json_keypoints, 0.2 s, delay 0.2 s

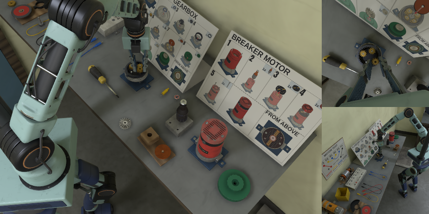R 328 428 96, 1 0 -100, 99 -13 1, 25. Base. Camera 346 -371 1005, 5 55 -84, 100 -9 0
{"arm": {"points": [327.3, 427.4, 215.8, 305.7, 430.5, 95.6, 350.8, 424.6, 95.9]}, "base": [0.0, 0.0, 0.000]}

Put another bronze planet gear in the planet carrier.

{"arm": {"points": [324.2, 427.7, 211.8, 315.3, 429.2, 91.7, 335.1, 426.6, 91.9]}}
